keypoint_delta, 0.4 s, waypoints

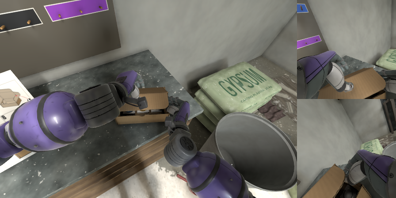R 78 445 313, -48 40 78, 85 0 52, 3, tips 16 35 125, 21 55 126, 4 52 124, -12 53 121. L -27 369 297, 33 91 26, 5 26 -97, 43, tips 15 -18 124, 21 -76 126, 4 -76 126, -13 -77 122. Base. Head -2 54. Camera 558, 0 81 58, 100 0 0

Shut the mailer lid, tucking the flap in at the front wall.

R520483480480514477495514493t499493499i500508499m500508500r500508500 L500500499501502497500499506t501501500i500500500m500501500r500500500 B500500500
